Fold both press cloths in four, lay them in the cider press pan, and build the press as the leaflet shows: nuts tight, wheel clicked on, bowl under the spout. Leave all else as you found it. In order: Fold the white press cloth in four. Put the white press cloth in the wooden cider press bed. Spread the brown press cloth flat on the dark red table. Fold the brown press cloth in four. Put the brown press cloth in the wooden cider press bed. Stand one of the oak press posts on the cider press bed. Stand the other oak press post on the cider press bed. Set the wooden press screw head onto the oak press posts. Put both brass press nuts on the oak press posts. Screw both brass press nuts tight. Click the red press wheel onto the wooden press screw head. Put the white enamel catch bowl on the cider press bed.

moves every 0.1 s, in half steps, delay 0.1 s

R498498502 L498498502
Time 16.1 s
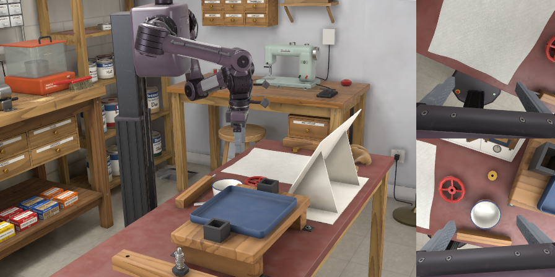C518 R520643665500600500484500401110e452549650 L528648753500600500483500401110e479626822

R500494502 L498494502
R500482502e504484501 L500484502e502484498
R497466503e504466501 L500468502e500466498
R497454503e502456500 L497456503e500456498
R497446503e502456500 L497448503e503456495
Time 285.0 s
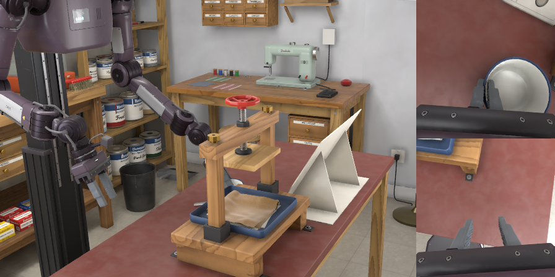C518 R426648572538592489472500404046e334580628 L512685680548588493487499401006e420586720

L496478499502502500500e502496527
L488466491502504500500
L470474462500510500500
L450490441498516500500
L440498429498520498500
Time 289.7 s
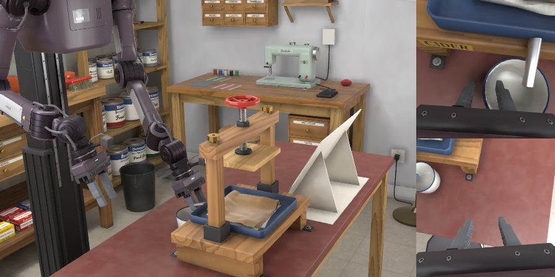C518 R426648572538592489472500404046e334580628 L488684623541588475451499413036e426584699

hold
R500498502500498500540 L498494502
R500498502500498500540 L492472508
R500498502500500500540 L487452522500500500509
R499498504498502500540 L492446543500502502500
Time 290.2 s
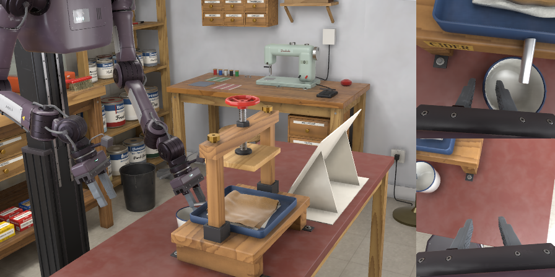C518 R426648572538592490472501404046e334580628 L487680624541588476450500413036e424585701

R499498504498500500540 L498446561502506502521
R499498504500500500540 L505452579502510502500
R500498502500500500535 L506458590502512502523
L509460594503512503500
L509460596503512505514
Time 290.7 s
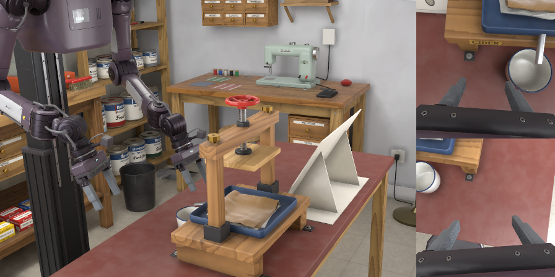C518 R426648572538592489472500404101e334580628 L487667643537589474444500417071e416586723

L509460596503512505500
L507460594503512503513
L507460594503512503500
L507460594503510503513
L507460594501510504500
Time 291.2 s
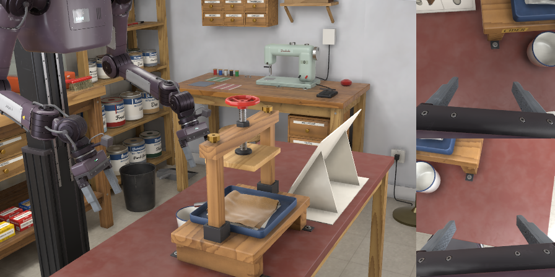C518 R426648572538592489472500404110e334580628 L489656670531591473435500424104e408581740

L507462588501510504500
L502478554502506502500
L500494516
hold
hold
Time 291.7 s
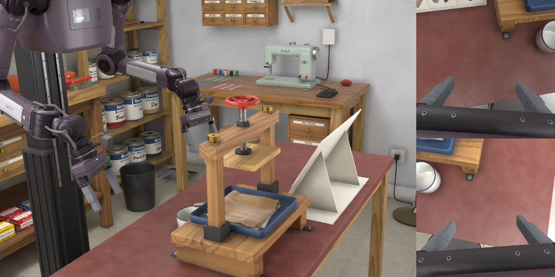C518 R426648572538592489472500404110e334580627 L490649684528592473430500428110e402578744

hold
hold
hold
L496498499
hold
hold
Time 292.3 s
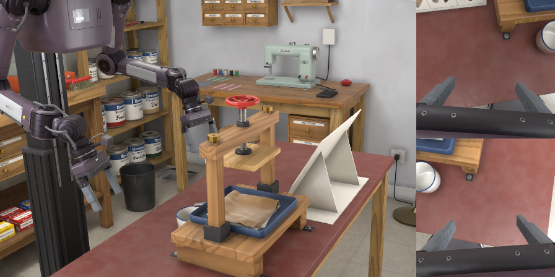C518 R426648572538592489472500404110e334580627 L490649684528592473431500428110e402579744

L500500500
hold
hold
hold
hold
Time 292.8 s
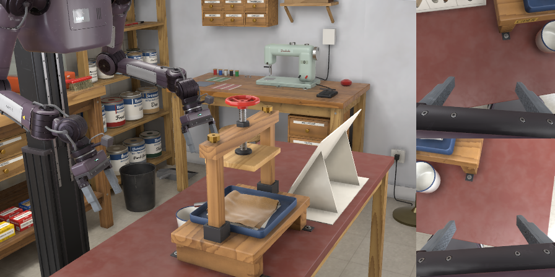C518 R426648572538592489472500404110e334580627 L490650684528592473431500428110e402579744

hold
hold
hold
hold
hold
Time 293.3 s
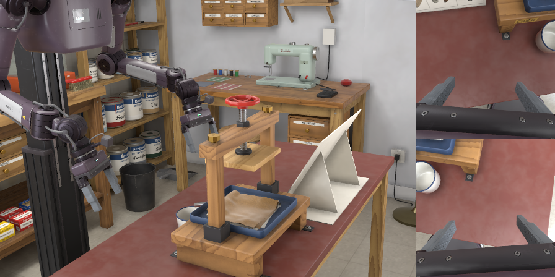C518 R426648572538592489472500404110e334580627 L490649684528592473431500428110e402579744

done
